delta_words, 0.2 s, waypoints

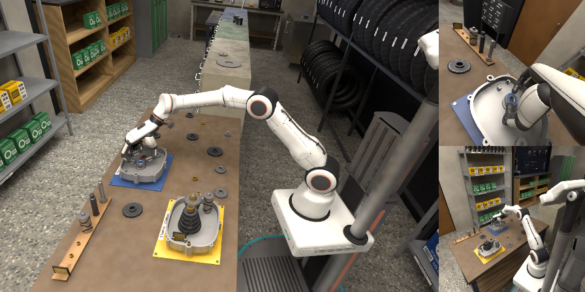R -273 785 951, 3 98 -19, -94 -4 -34, 18, tips 24 39 155, 24 93 157, 9 63 89, -14 61 79, -31 59 72. Base. Camera 839, 6 57 82, 100 -10 0

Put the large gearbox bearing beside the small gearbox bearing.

R left 2 down 7 away 3 tipnear 2 tipright 1 close 16t501512495i502488495m500499500r500500500l501500500 B500500500
